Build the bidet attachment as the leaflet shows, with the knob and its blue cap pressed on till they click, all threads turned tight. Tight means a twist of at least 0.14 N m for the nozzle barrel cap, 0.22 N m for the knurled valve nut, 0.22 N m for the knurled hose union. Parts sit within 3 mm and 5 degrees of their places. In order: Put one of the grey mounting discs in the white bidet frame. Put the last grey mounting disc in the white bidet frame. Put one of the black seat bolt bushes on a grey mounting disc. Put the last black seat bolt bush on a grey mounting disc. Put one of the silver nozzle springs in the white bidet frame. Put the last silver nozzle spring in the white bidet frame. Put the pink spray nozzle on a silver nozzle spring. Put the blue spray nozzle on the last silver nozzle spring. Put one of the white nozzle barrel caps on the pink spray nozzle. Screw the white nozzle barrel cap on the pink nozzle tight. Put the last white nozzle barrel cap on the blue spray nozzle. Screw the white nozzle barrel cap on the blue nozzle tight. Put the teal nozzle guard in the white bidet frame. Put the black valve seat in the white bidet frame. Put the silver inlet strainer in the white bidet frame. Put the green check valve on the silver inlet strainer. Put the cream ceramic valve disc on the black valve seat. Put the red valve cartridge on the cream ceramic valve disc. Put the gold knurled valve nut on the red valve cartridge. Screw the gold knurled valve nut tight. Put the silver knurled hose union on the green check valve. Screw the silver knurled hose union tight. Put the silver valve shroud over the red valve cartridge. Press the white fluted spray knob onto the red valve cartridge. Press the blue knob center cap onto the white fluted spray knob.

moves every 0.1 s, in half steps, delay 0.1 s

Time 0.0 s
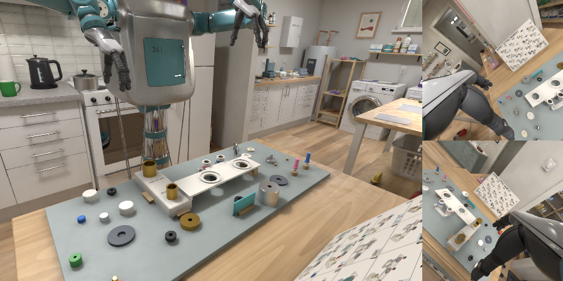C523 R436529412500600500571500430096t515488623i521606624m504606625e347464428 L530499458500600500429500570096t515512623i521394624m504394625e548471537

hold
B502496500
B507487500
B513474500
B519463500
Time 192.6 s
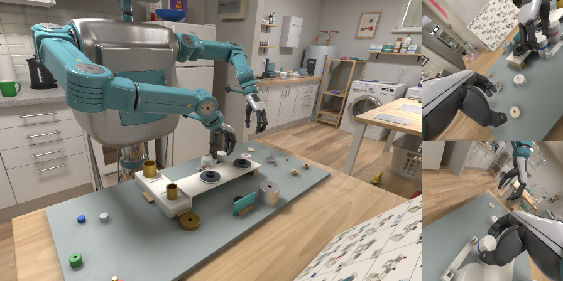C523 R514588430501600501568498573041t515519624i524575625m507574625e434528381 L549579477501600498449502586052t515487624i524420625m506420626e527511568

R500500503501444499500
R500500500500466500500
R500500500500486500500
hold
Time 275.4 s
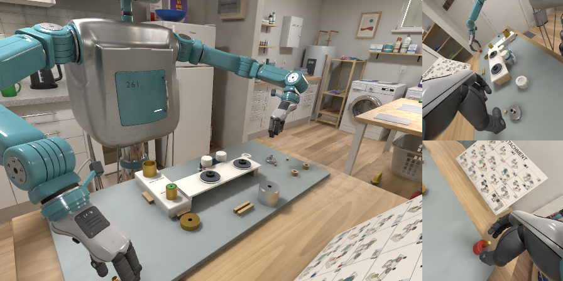C523 R465594316502600499587498451043t515518624i524576626m507576625e382525360 L565579452499600498556502583023t516480607i517427607m506456574e542525529

R500528500
R500518500
R500510500
hold
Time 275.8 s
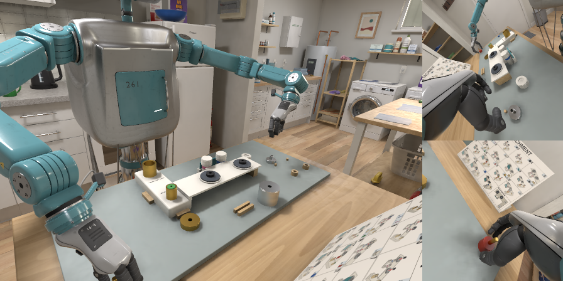C523 R465600316502600499587498451043t515518624i524576626m507576625e383527361 L565579452499600498556502583023t516480607i517427607m506456574e542525529

R500502500
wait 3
Rt500505501i500494500m500496501
hold
Rt500505500i500494500m500495500
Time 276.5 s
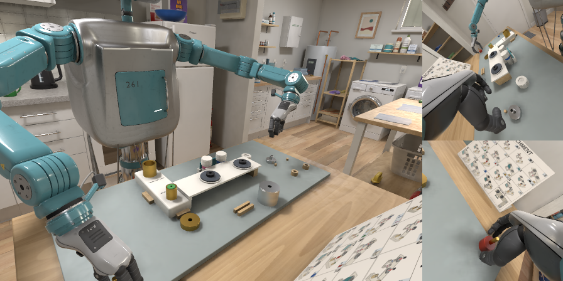C523 R465600316502600499587497451041t515519624i524575626m507575625e384528361 L565579452499600498556502583023t516480607i517427607m506456574e542525529

Rt500506500i500494500m500494500
Rt500505500i500494500m500494500
Rt500504500i500494500m500495500
Rt500499500i500499500m500494500
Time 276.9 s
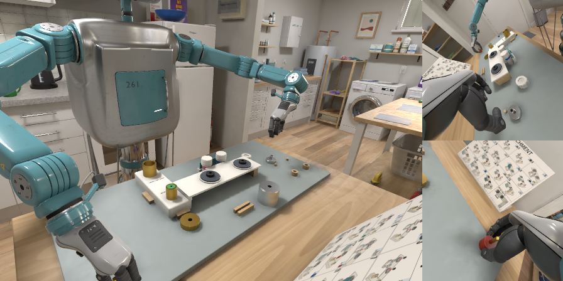C523 R465600316502600499587497451028t515525625i524567626m507568626e384528361 L565579452499600498556502583023t516480607i517427607m506456574e542525529

Rt500505499i500497499m499498499
Rt501510498i499496499m499498499
Rt501515497i499494499m499497498
R500492500t501513497i499495498m500496498
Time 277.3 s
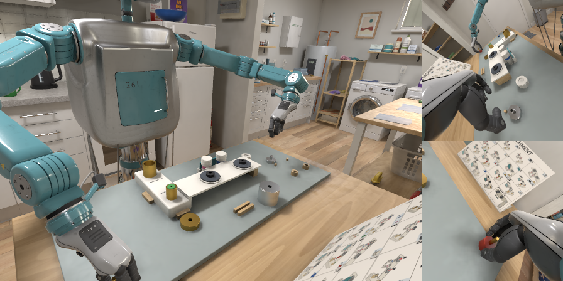C523 R465600316502600498587497451026t515525625i524566626m506566626e384528361 L565579452499600498556502583023t516480607i517427607m506456574e542525529

R500480500500498500500i499493498m500494498
R498464510500492500500
R498450530500482500500
R496444551500474500500
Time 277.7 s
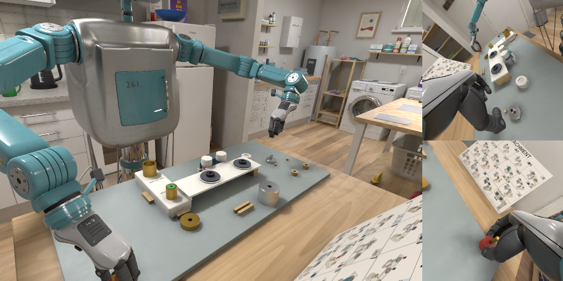C523 R465597316502600498588498452025t515526625i524566626m506566625e382526361 L565579452499600498556502583023t516480607i517427607m506456574e542525529

R493448573501468499500
R493454590501466499500e458472499
R493462599501466501500
R491470603501464501500
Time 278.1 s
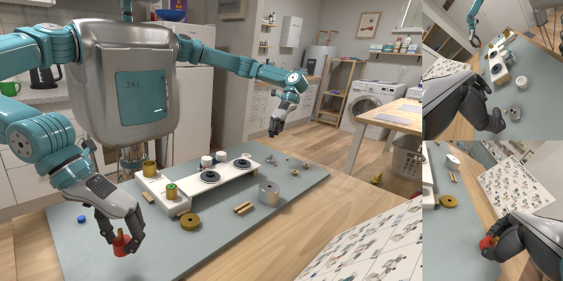C523 R464586329503600499595497470025t515526625i524566626m506566625e373521360 L565579452499600498556502583023t516480607i517427607m506456574e542525529

R491474603503464500500
R491478603503464500500
R490480605501464501500
R491484606501464501500
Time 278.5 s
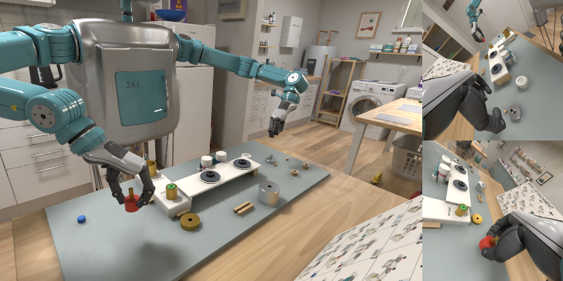C523 R462579351503600500600497496025t515526625i524566626m506566625e367518361 L565579452499600498556502583023t516480607i517427607m506456574e542525529

R491486606501464499500
R491490606501464499500
R491492606501464501500e513498496
R491496606501464501500e523498495 Le501492499
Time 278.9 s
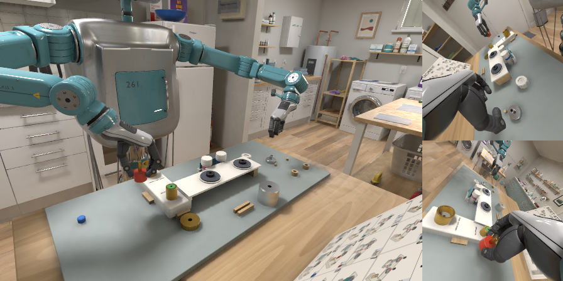C523 R460576377503600500596497526025t515526625i524566626m506566625e365518362 L565579452499600498556502583023t516480607i517427607m506456574e542525529

R493498605501464501500
R491506595501468501500
R493512576503474500500
R496514551501482499500
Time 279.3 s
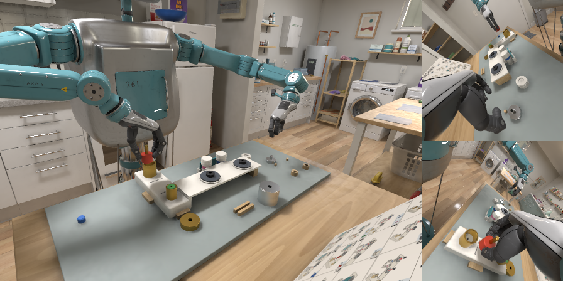C523 R458576399502600501586498550025t515526625i524566626m506566625e371519361 L565579452499600498556502583023t516480607i517427607m506456574e542524529

R498516524500490500500
R498514507
hold
Rt500512497i499493498
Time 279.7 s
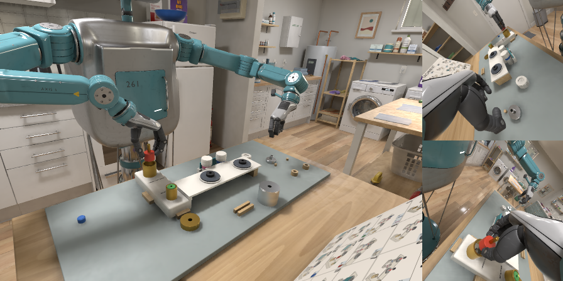C523 R458579406502600501582498558025t515526625i524566626m506566625e374521361 L565579452499600498556502583023t516480607i517427607m506456574e542524529

hold
R500500500
hold
hold
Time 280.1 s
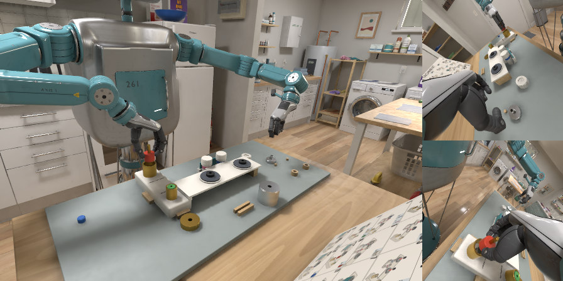C523 R458579406502600501582497558025t515526624i524565626m506566625e374521361 L565579452499600498556502583023t516480607i517427607m506456574e542524529

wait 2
R499504501
R499508501
R500510500
R500510500
